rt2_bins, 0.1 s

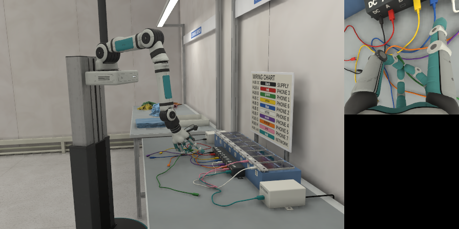R 561 -68 904, 36 36 -86, -61 -60 -51, 7, tips 0 -9 130, 97 -32 142, 9 9 132, -9 9 132, -94 -31 143. Base. Camera 911 -1609 1366, -27 95 -16, 96 27 -3

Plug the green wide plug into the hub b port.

0 136 129 126 130 126 110 255 128 128 128 128 128 128 128 128 128 128 128 128 128 128 128 128 128 128
